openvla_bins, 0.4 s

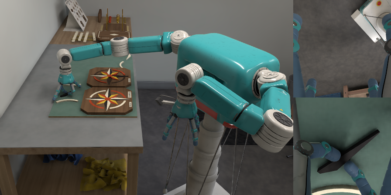R -430 -19 1553, -6 87 48, 84 31 -45, 12, tips 0 -13 111, 95 0 110, 0 13 111, -92 0 112. L 122 117 1001, -5 86 50, -54 -45 71, 126, tips 0 73 123, 73 0 123, 0 -73 123, -73 0 123. Base. Camera 793, 5 -86 -50

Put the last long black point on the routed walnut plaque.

128 128 128 128 128 128 0 128 129 127 126 128 130 128 126 126 129 128 129 128 128 128 128 128 128 255 128 128 128 128 128 128 128 128 128 128 128 128 128 128 128
